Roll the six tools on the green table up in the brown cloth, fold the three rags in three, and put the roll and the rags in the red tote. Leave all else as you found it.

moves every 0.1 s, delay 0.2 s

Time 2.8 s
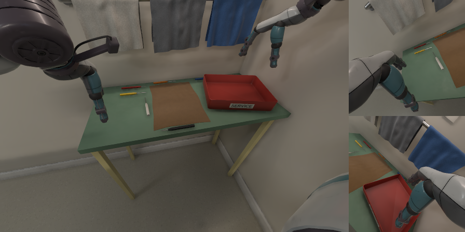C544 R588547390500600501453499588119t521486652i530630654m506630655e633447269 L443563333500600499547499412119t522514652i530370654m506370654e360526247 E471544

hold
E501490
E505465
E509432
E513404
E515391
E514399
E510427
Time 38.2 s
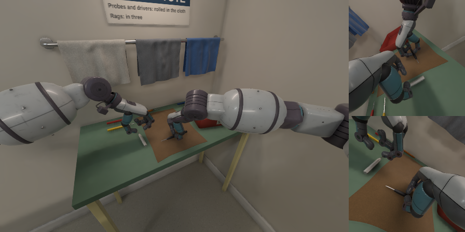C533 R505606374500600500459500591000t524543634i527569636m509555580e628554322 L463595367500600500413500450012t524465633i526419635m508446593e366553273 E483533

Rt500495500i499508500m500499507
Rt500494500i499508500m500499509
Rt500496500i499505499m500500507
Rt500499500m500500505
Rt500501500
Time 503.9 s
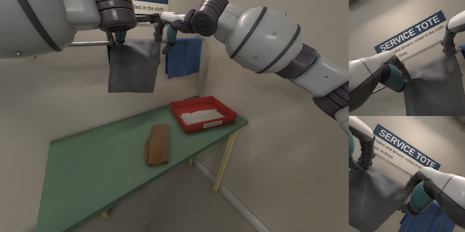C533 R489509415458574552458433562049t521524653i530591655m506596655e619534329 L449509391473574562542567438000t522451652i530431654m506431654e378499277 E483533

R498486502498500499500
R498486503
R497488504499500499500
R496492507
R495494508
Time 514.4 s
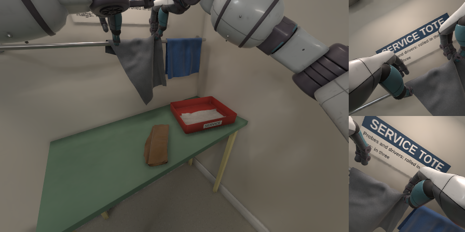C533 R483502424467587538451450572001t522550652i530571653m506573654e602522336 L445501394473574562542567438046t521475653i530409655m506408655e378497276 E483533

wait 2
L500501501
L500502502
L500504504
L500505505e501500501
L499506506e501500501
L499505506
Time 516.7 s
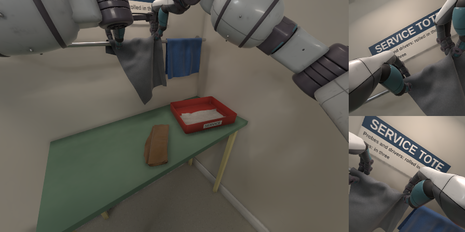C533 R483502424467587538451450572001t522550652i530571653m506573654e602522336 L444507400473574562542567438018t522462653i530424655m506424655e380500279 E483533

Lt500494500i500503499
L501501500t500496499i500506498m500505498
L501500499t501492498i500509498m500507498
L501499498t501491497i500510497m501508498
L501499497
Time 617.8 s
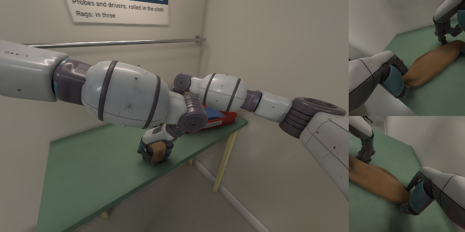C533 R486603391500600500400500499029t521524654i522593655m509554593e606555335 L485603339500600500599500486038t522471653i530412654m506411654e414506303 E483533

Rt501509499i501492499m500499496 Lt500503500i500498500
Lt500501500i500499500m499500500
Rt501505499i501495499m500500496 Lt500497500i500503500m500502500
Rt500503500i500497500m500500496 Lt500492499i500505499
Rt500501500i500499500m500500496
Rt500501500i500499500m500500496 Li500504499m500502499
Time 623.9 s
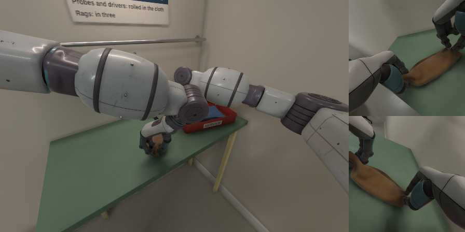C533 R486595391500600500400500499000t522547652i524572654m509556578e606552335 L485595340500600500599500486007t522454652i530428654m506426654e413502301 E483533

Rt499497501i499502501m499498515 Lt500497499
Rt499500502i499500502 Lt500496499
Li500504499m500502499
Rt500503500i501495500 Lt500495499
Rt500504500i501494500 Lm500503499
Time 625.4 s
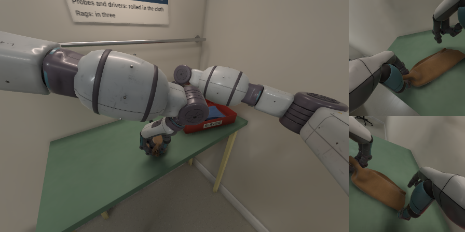C533 R486594390500600497400500499058t521504654i522612654m508554593e605552335 L485597340500600503599500486005t522454653i530429654m506428654e413503301 E483533

R499499500498500500500 L500504499501500500500
R499499500498500500500 L500504499501500500500
R500499500498500500500 L500504499502500500500
L500504500
R499500499499500500500 L500504500502500500500
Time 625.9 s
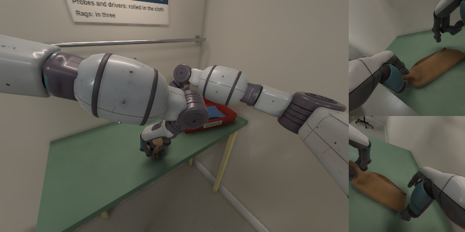C533 R486593390500600493400500499059t521504653i522612655m508554593e604552336 L485599340501600505599500486005t522454653i530429654m506428654e413504302 E483533

L500503500
R500501499 L500503499501500499500
R500501498 L500503499501500499500
R500502498 L500502499501500500500
R500502498 L500501500
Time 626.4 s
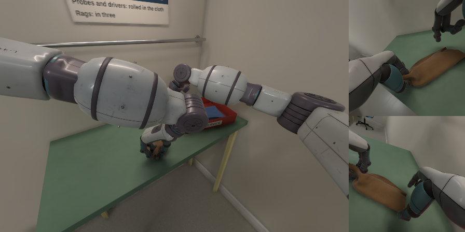C533 R486594389500600492400500499059t521504653i522612655m508554593e604552336 L485600339501600508599500486005t522454653i530429654m506428654e412505302 E483533

hold
R500501499
R500502498
hold
R500502498
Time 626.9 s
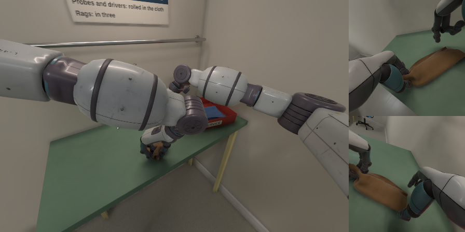C533 R486594389500600492400500499059t521504653i522612655m508554593e604552336 L485601339501600508599500486005t522454653i530429654m506428654e413505302 E483533

hold
R500502498
R500502499
R500504499
R500505500
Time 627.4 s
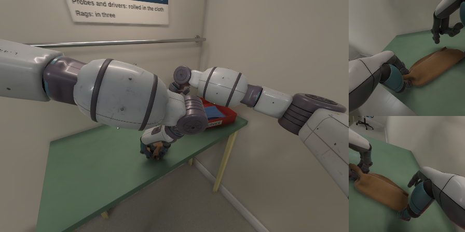C533 R486595388500600492400500499059t521504653i522612655m508554593e605553335 L485601339501600508599500486005t522454653i530429654m506428654e413505302 E483533

R500506500
R500506500
R500507500
R500507500
R500507500
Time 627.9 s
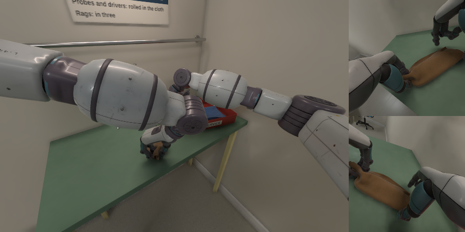C533 R486598387500600492400500499059t521504653i522612655m508554593e605555335 L485601339501600508599500486005t522454653i530429654m506428654e413505302 E483533

R500507500
R501507500
R501506500
R500504500
R500502500
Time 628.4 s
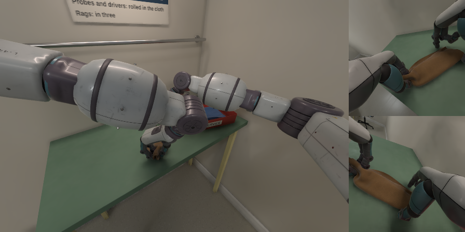C533 R486602388500600492400500499059t521504653i522612655m508554593e605556335 L485601339501600508599500486005t522454653i530429654m506428654e413505302 E483533

R500501500e499496501
hold
R500500500500500500500
hold
R500500500
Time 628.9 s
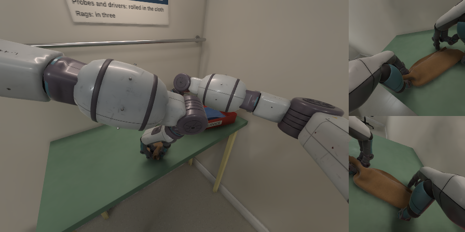C533 R486603388500600492400500499059t521504653i522612655m508554593e605556335 L485601340501600508599500486005t522454653i530429654m506428654e413506302 E483533

hold
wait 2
R500501500t500504500i500496500m500500498
Rt500501500i500498500m501500500
Rt500502500i500498500
Ri500501500
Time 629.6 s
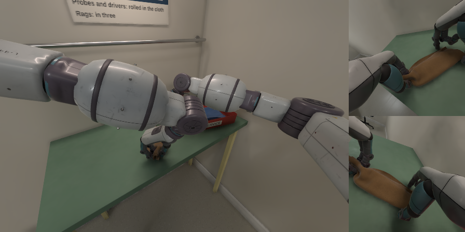C533 R486603388500600492400500499056t521506653i522610655m508554592e605556335 L485601339501600508599500486005t522454653i530429654m506428654e413505302 E483533

Rt500500499i500499500
Rt500499500i499500500
Rt500504500i500495500m500500499
Rt501510500i501490500m500500496
Rt500513500i501488500
Rt500512500i501489500m500500496
Rt500509500i500492500m500500496
Rt500503500i500498500m500500498
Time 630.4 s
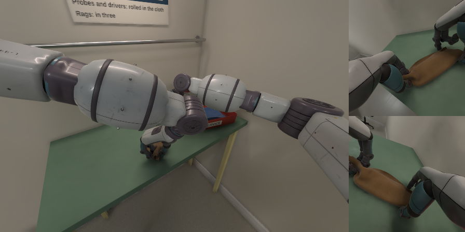C533 R486603388500600492400500499040t522516653i522598655m509554590e605556335 L485601339501600508599500486005t522454653i530429654m506428654e413505302 E483533

Rt500496500i499505500m500500503
Rt500492500i499509500m499500506
Rt500492500i500509500
Rt500494500i500507500
Rt500496500i500503500
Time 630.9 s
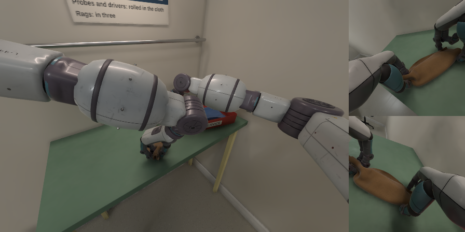C533 R486603388500600492400500499041t522516653i521600655m508554591e605556335 L485601339501600508599500486005t522454653i530429654m506428654e413506302 E483533

Rt500497500
Rt500501500
Rt500501500
Rt500506500i500496500m500500499
R499500500t500510500i500492500m501500496
Rt500513499i501488499
Rt500513499i501489499m500500496
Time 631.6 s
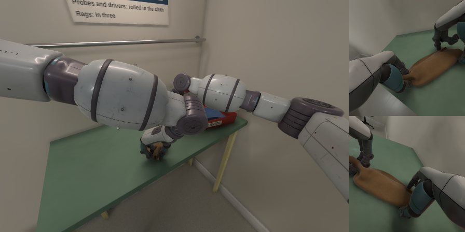C533 R486603388500600492400500499046t521513653i522603655m508554592e605556335 L485601339501600508599500486005t522454653i530429654m506428654e413505302 E483533

Ri501492499m500500496
Ri500496500m500500496
Rt500502500m500500497
Rt500500501i499500500m500500499
R500500499t500496500i499503500m500500504
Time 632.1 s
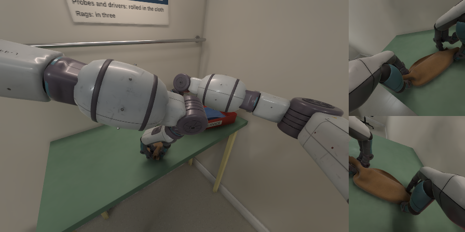C533 R485603388500600492400500499023t521529652i522589654m509554585e605556335 L485601339501600508599500486005t522454653i530429654m506428654e413505302 E483533

Rt500493501i499506501m500500508
Rt500493500m500500507
hold
Ri500501500
hold
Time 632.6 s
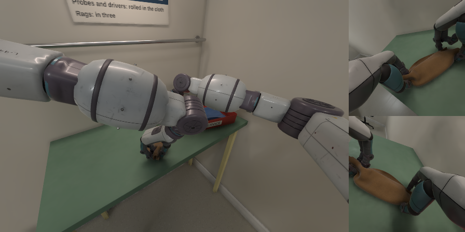C533 R485603387500600492400500499032t521522653i521594655m509554592e605556335 L485601339501600508599500486005t522454653i530429654m506428654e413505302 E483533

Rt500502500i500499499
Rt500504500i500495499
Rt501508499i501491499m500500497
Rt501511499i502489499m500499496
R500500499t500510499i501490499m500500496
Rm500500496
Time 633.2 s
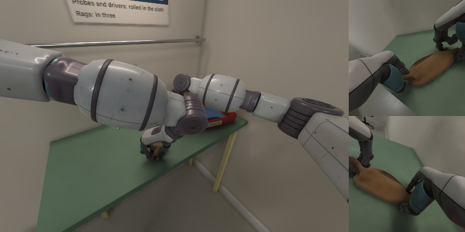C533 R485603387500600492400500499021t522529652i523586654m509554590e605556335 L485601339501600508599500486005t522454653i530429654m506428654e413505302 E483533

Ri500498500m500500496
Rt500501500
R500501499t500500501i500501500m500500499
Rt500497501i500503501m500500503
Rt500495501i499506501m500501505
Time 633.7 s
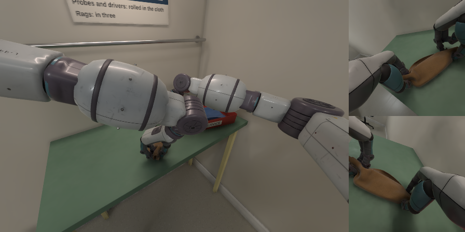C533 R485603387500600492400500499015t522533652i523582654m509554585e605556335 L485601339501600508599500486005t522454653i530429654m506428654e413505302 E483533

Rt500495500i499505501m500501505
Rt500495500i499504500m500501504
Rt500498500i500500501
Rt500501500i500501500m500500503
Rt500506499i500496499m500500501
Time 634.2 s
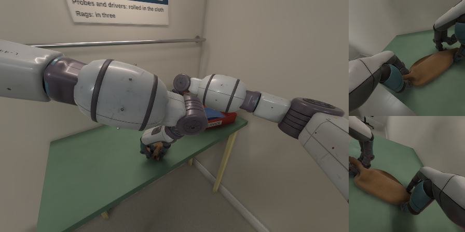C533 R485603387500600492400500499024t521527653i522588655m509555591e605556335 L485601339501600508599500486005t522454653i530429654m506428654e413506302 E483533

R500501499t501511498i501491498m500500496
Rt501512498i502489498
Rm500500496
Rt500507499i501494499m500500496
R500500499i500494499m500500496
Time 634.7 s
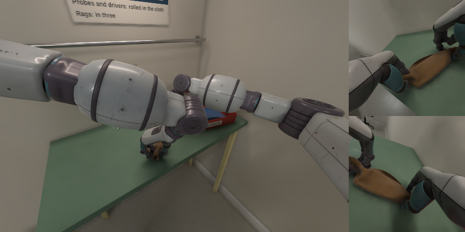C533 R485603386500600492400500499009t522537652i524580653m509554588e605556335 L485601339501600508599500486005t522454653i530429654m506428654e413506302 E483533

Rt500506499m500500496
Rt501507499i501493499m500500496
R499501499m500500496
Rt501507499i501493499m500500497
R500501499t501508498i501492498m500501498
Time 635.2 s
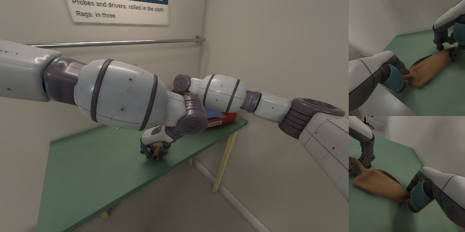C533 R485603386500600492400500499007t522539652i524578654m509555581e605556335 L485601340501600508599500486005t522454653i530429654m506428654e413506302 E483533

Rt501509498i501492498m500501498
hold
hold
Ri501492498
hold
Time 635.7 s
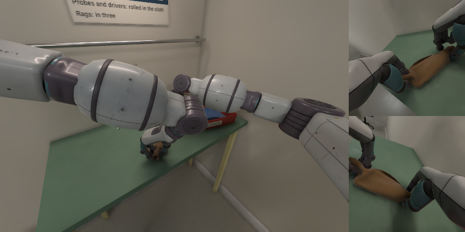C533 R485603386500600492400500499005t522541652i524577654m509556578e606556335 L485601339501600508599500486005t522454653i530429654m506428654e413506302 E483533

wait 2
Rt501508498
R500500499
R500499499
hold
R500498500
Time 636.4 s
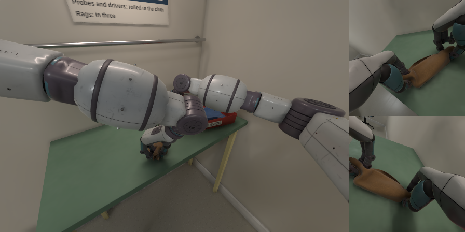C533 R485603386500600492400500499005t522541652i524577654m509556578e606556335 L485601339501600508599500486005t522454653i530429654m506428654e413506302 E483533

hold
R500498499
Ri501491498
hold
hold
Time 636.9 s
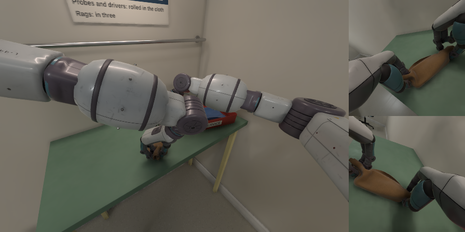C533 R485602385500600492400500499005t522542652i524577654m509556578e606556334 L485601339501600508599500486005t522454653i530429654m506428654e413505302 E483533

Rt501508498
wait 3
Lt501493498i500505499m500503499
R499499500 L500499500t501490497i499506498m500504499
R500497500 L500498500i499507498
R500496500 L500497500t501489497
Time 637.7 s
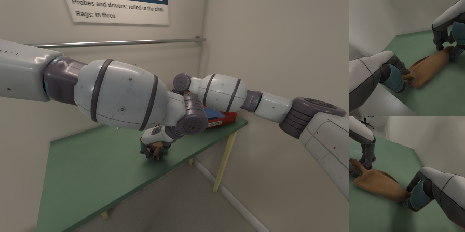C533 R485602385500600492400500499004t522542652i524577654m509556578e606556334 L485601339501600508599500486005t522454653i530429654m506428654e413505302 E483533

R500495500 L500496500
R500495499 L500495501
R500495499 L500495501i500508497m500504498
R500495500 L500495500
R500495500 L500495500
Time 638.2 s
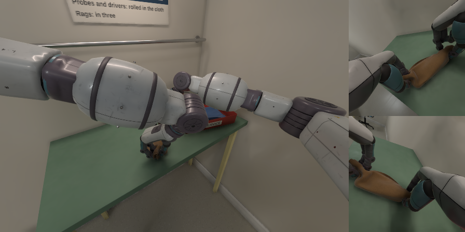C533 R485600385500600492400500499004t522542652i524577654m509556578e606555335 L485599340501600508599500486004t521453653i529429655m506429654e412504301 E483533

R500495500 L500495501
R500495499 L500495501
R500494500 L500495500
R500494500 L500495500
R500494500 L500495501
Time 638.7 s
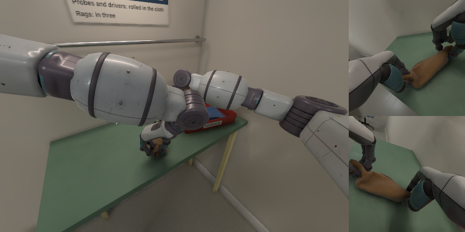C533 R485597385500600492400500499004t522542652i524577654m509556578e606554335 L485597340501600508599500486004t521454653i529430654m505429654e412503301 E483533

R500495499 L499495501
R500495499 L499495500e500495498
R500495500 L500495500e501494498
R500495500e500493501 L501495500
R500495500e501494500 L500495501
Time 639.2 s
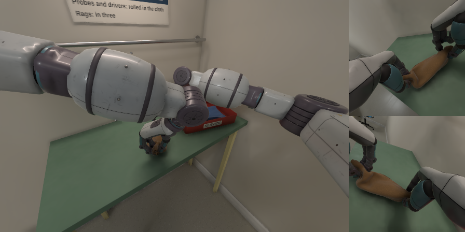C533 R485594385500600492400500499004t522542652i524577654m509556578e606553335 L485594340501600508599500486004t521454653i529430654m505429654e412501300 E483533

R500496499 L500495501
R500497499
L500498500
hold
hold
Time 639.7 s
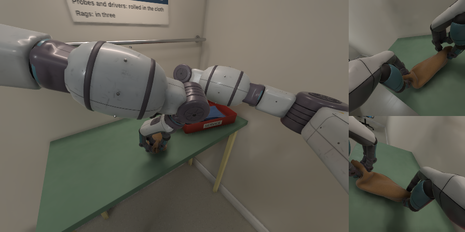C533 R485592385500600492400500499004t522542652i524577654m509556578e606551335 L485592340501600508599500486004t521454653i529430654m505429654e412500300 E483533

hold
R500498500 L500499500
R500496500 L500497501
R501493501 L500493501
R502491501500501500500 L500490501501501500500
R502488502 L500488502
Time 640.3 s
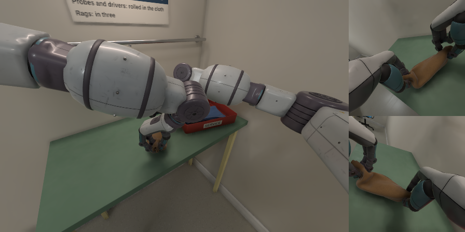C533 R486591385500600492400500499004t522542652i524577654m509556578e606551335 L485591340501600508599500486004t521454653i529430654m505429654e412499299 E483533

R502486502500501500500 L500487502500501500500
R502486502499501500500 L501487502500501500500
R502486502499502499500 L501486502500502500500
R502486502 L501486502
R502485502501501500500 L500486502500501500500
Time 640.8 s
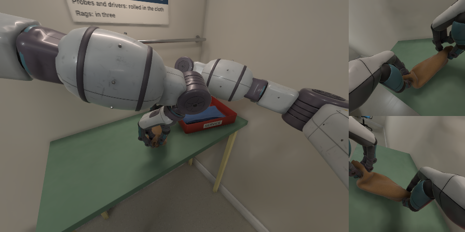C533 R487584386500600491400500501004t522542652i524577654m509556578e606548335 L485584341501600509599500483004t521454653i529430654m505429654e411496298 E483533

R502486502501501500500e503491499 L500487502500501500500
R502486502500502500500 L500486502500502500500
R502487502 L501486502e502490496
R502487502500501500500 L500487502
R501489502500501500500 L500490502500501500500
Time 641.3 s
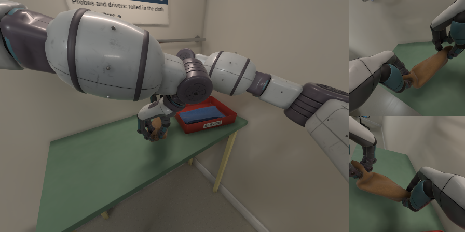C533 R488577387500600491400500504004t522542652i524577654m509556578e606544335 L485577342502600509598500481004t521454653i529430654m505429654e410492296 E483533

R501492501 L500493502
R500496501 L500496501
L500497500
R500499500 L500499500
hold
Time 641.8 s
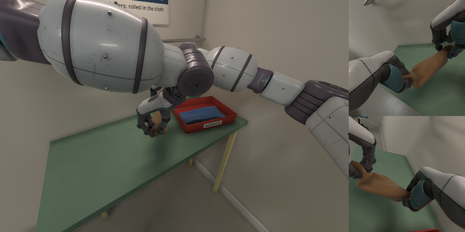C533 R488574388500600491400500505004t522542652i524577654m509556578e606543335 L485573343502600508598500480004t521454653i529430654m505429654e410490295 E483533

hold
hold
R502500501500501500500 L500500502500501500500
R504500503500502500500 L501500504500502500500
R507500505500504501500 L502499506500503501500
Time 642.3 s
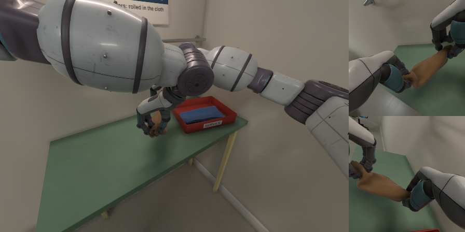C533 R488573388500600491400500505004t522542652i524577654m509556578e606543335 L485573343502600508598500480004t521454653i529430654m505429654e410490295 E483533

R510500508500505501500 L502499508501505501500
R513500510500507501500 L503500511501506501500
R514500511500508501500 L503500512501507501500
R515500511500508501500e513496494 L503500513500508501500
R515500512500508501500t501508498 L503499514501508501500
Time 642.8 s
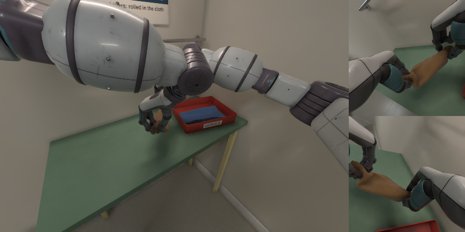C533 R494573392497600491401499515004t522542652i524577654m509556578e611543333 L486573348501600509596501471004t522454653i529430654m505429654e411491295 E483533

R516499512501508501500 L503499514501507500500
R515499512501508501500 L504500515501507500500
R516500513500508501500i501491497 L505500516501507501500e504500502
R516500513500508501500 L505500517501508501500e505497501
R517500513501508501500 L506499517501508501500
